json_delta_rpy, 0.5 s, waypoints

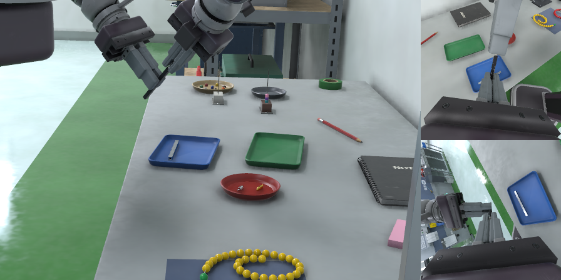R 468 -73 976, 10 71 -70, 23 -70 -67, 5. L 473 -19 935, 10 -71 -70, -99 0 -14, 6. Camera -375 -872 1201, 73 61 -30, 65 -76 3

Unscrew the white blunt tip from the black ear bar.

{"right": {"position": {"x": 0.0, "y": -0.3, "z": -0.3}, "rotation": {"roll": -31.2, "pitch": -38.4, "yaw": 62.8}, "grip": 0.00}, "left": {"position": {"x": 0.2, "y": 0.2, "z": 0.2}, "rotation": {"roll": -0.1, "pitch": 0.0, "yaw": -0.1}, "grip": 0.00}}
